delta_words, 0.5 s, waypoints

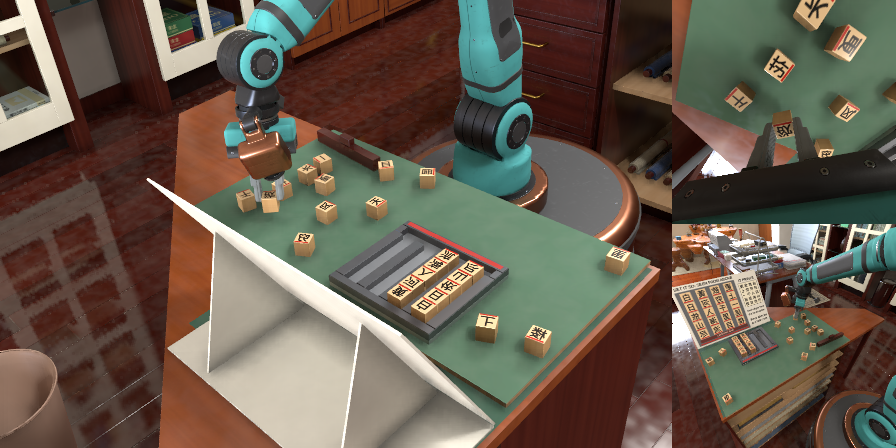R -175 656 1027, 0 99 -17, 100 0 -1, 25. Camera 1430, -6 58 81, 100 9 0

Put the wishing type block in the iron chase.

R right 56 up 33 near 69 cw 14 close 25
